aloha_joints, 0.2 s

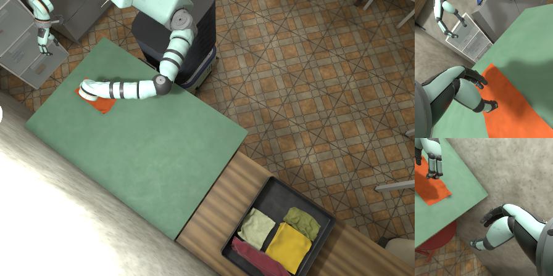R joints 124 91 -76 120 107 -84 78, 589 -227 124, 2 0 -100, 99 14 2, 40, tips 13 13 105, 17 66 105, 3 66 105. L joints 111 47 -67 76 136 -79 -17, 642 13 38, -1 -1 -100, -1 100 -1, 41, tips 13 -13 104, 18 -65 105, 3 -66 106. Torso joints 40. Base. Camera 756 781 1245, -20 -15 -97, -57 82 -1
[1.940, 0.826, -1.168, 1.324, 2.381, -1.384, -0.302, 0.50, 0.013, -0.013, 0.104, 0.018, -0.065, 0.105, 0.003, -0.066, 0.106, 2.172, 1.584, -1.326, 2.093, 1.860, -1.472, 1.368, 0.50, 0.013, 0.013, 0.105, 0.017, 0.066, 0.105, 0.003, 0.066, 0.105, 0.040, 0.000, 0.000, 0.000]

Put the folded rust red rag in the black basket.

[1.926, 0.826, -1.167, 1.323, 2.372, -1.376, -0.313, 0.50, 0.013, -0.013, 0.105, 0.018, -0.065, 0.105, 0.003, -0.066, 0.106, 2.171, 1.584, -1.326, 2.093, 1.859, -1.471, 1.368, 0.50, 0.013, 0.013, 0.105, 0.017, 0.066, 0.105, 0.003, 0.066, 0.105, 0.040, 0.000, 0.000, 0.000]
